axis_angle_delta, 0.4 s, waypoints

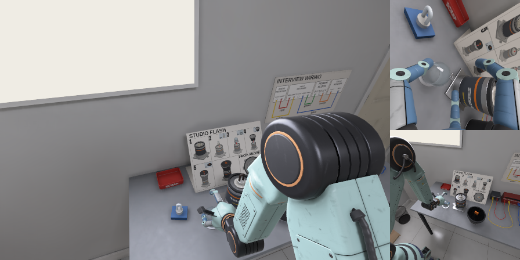R 491 90 107, 79 15 -60, 45 -79 40, 90, tips 0 -55 147, 45 26 147, -45 26 147. Base. Camera 62 203 748, 84 -7 -54, -8 -100 0

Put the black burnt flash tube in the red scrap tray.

position: 2.5 -3.7 10.9; rotation: -0.39 0.92 0.07 20.6; gripper: 9.3; thumb: 0.0 0.0 0.0; index: 0.1 0.1 0.0; middle: -0.1 0.1 0.0
base: 0.0 0.0 0.0
